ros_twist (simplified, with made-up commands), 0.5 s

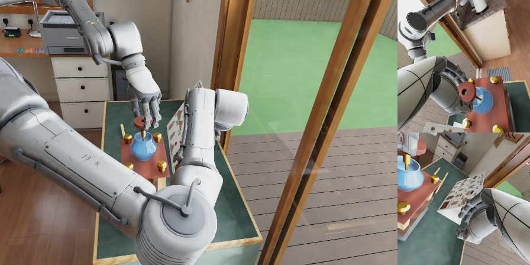R 535 -403 322, 0 1 -100, 71 71 1, 24, tips 15 31 134, 26 71 136, 6 71 135, -11 44 71. L 436 -237 390, 0 1 -100, 18 98 1, 48, tips 13 -18 134, 26 -81 136, 7 -83 135, -11 -46 60. Base. Camera -70 -775 866, 68 46 -57, 60 -79 9

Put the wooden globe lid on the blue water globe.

right_twist: {linear: {x: 0.001, y: 0.001, z: 0.000}, angular: {x: 0.00, y: 0.00, z: 0.00}}
right_gripper: {position: 0.024}
right_thumb: {thumb_x: 0.000, thumb_y: 0.000, thumb_z: 0.000}
right_index: {index_x: 0.000, index_y: 0.000, index_z: 0.000}
right_middle: {middle_x: 0.000, middle_y: 0.000, middle_z: 0.000}
right_ring: {ring_x: 0.000, ring_y: 0.000, ring_z: 0.000}
left_twist: {linear: {x: -0.001, y: 0.000, z: -0.004}, angular: {x: 0.00, y: 0.00, z: 0.00}}
left_gripper: {position: 0.033}
left_thumb: {thumb_x: 0.000, thumb_y: 0.000, thumb_z: 0.000}
left_index: {index_x: 0.000, index_y: 0.000, index_z: 0.000}
left_middle: {middle_x: 0.000, middle_y: 0.000, middle_z: 0.000}
left_ring: {ring_x: 0.000, ring_y: 0.000, ring_z: 0.000}
cmd_vel: {linear: {x: 0.000, y: 0.000}, angular: {z: 0.000}}
